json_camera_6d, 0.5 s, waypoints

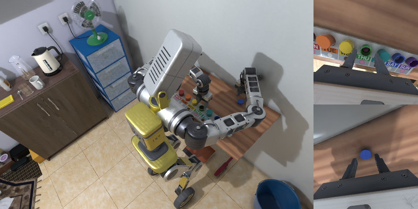R 540 -45 1206, 15 61 78, 53 61 -58, 51. L 287 -2 1209, 15 62 77, 67 52 -54, 51. Base. Camera 1047, -15 -61 -78
{"right": {"position": [0.540, -0.045, 1.206], "rotation": [0.832, -0.502, 0.235, 0.534, 0.611, -0.585], "gripper": 0.051}, "left": {"position": [0.287, -0.002, 1.209], "rotation": [0.731, -0.596, 0.331, 0.665, 0.515, -0.540], "gripper": 0.051}, "base": [0.000, 0.000, 0.000]}

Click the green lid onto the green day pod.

{"right": {"position": [0.540, -0.045, 1.206], "rotation": [0.833, -0.502, 0.235, 0.533, 0.611, -0.586], "gripper": 0.051}, "left": {"position": [0.270, -0.092, 1.235], "rotation": [0.731, -0.597, 0.331, 0.665, 0.515, -0.540], "gripper": 0.051}, "base": [0.000, 0.000, 0.000]}
